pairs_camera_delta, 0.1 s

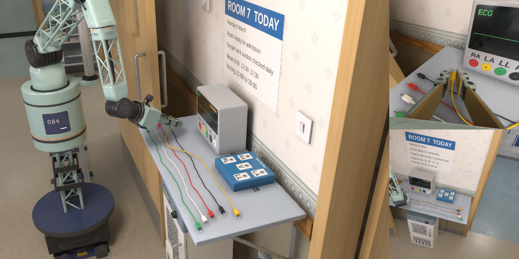R -86 -33 1857, 64 17 75, 65 40 -65, 12. Camera 883, -2 -89 -46

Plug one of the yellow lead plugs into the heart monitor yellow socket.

position x=+30 y=+15 z=-32 rotation rx=-1.8 ry=+11.4 rz=+4.2 grip=-12
